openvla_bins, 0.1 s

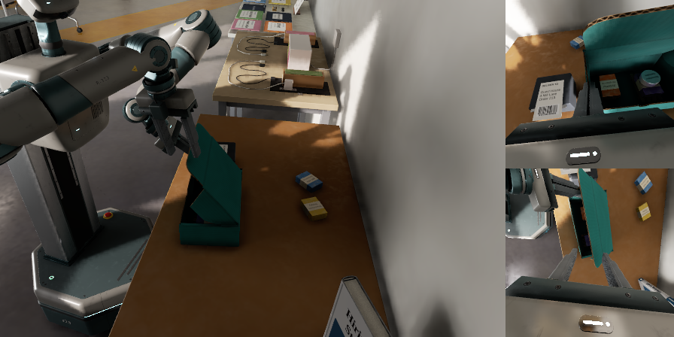R -175 -46 908, 15 75 65, 94 10 -33, 62. L -153 -30 1161, 74 54 39, 0 59 -81, 2. Base. Camera 787, 5 -81 -59

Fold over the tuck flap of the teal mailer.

137 124 135 123 115 123 124 128 128 128 128 128 128 0 128 128 128
